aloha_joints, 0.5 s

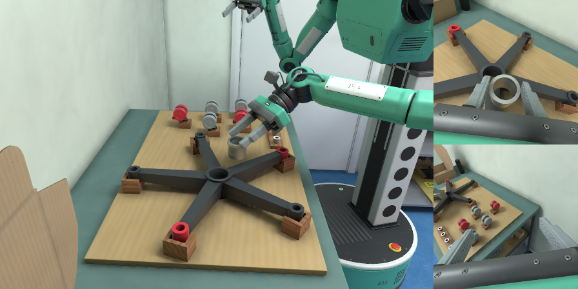R joints 12 29 22 140 -115 91 -9, 487 -301 343, 75 49 -46, 57 -82 6, 110. L joints 42 56 -60 114 9 -66 -106, 653 324 144, 82 15 -56, 18 -98 0, 52. Torso joints 665. Base. Camera 883 1048 537, -20 -85 -48, -97 23 1
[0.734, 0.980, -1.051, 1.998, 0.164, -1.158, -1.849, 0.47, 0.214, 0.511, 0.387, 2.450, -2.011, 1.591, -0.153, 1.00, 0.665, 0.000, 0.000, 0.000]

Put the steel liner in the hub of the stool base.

[0.789, 0.959, -1.044, 1.807, 0.240, -1.012, -1.934, 0.37, 0.214, 0.511, 0.388, 2.451, -2.011, 1.591, -0.152, 1.00, 0.665, 0.000, 0.000, 0.000]
